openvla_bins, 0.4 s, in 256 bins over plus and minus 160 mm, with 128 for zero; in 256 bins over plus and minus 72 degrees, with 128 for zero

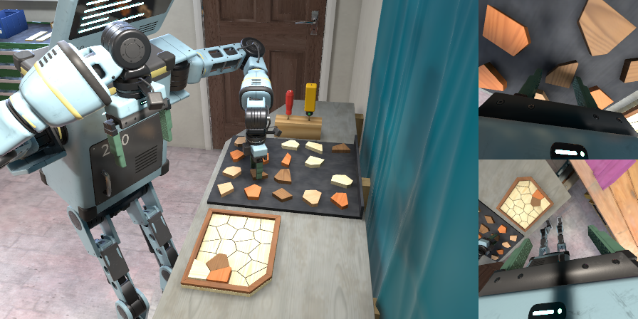R -190 -25 826, 3 83 55, -63 45 -64, 110. L 60 37 1462, 3 83 56, 25 54 -81, 61. Base. Camera 877, -3 -83 -55

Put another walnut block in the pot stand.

128 128 128 128 128 128 255 128 129 129 128 128 128 102 128 128 128
